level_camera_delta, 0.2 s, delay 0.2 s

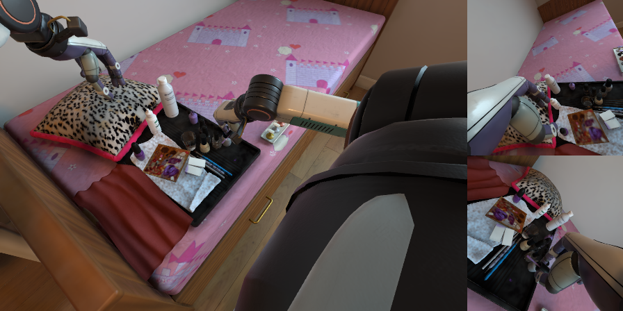R -8 481 434, 13 98 15, -78 1 63, 0, tips 17 33 122, 18 62 122, 7 32 70, -8 28 65, -17 31 57. L -277 318 428, 16 98 -10, 0 -10 -100, 40, tips 15 -20 122, 24 -75 123, 7 -75 123, -9 -32 79, -18 -32 70. Camera 615, 0 81 59, 100 0 0

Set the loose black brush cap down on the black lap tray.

R527567499492502507501t503523490i502478493m500500500r500500499l501500501 L500500500500500500501t500500500i500500500m500499500r500500499l500500500
